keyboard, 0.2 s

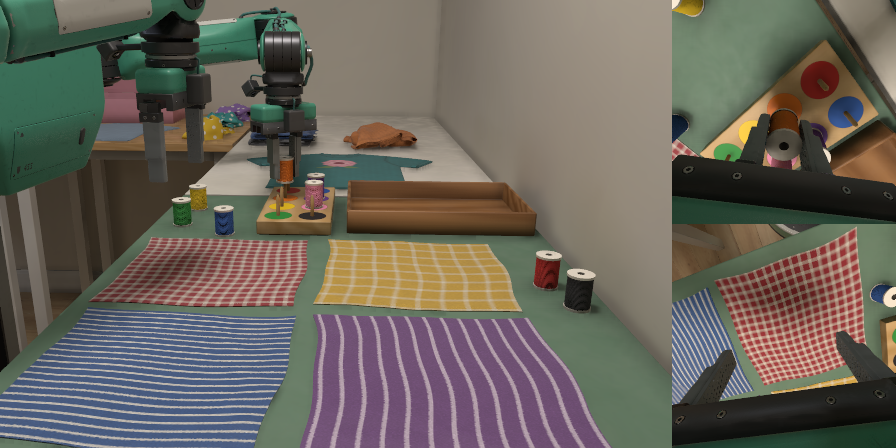R -204 165 804, 0 100 0, 17 0 99, 110. L -92 245 1120, 0 100 0, 81 0 59, 31. Base. Camera 321, 0 29 96, 100 -1 0

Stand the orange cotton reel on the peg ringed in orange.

L> f5 x6
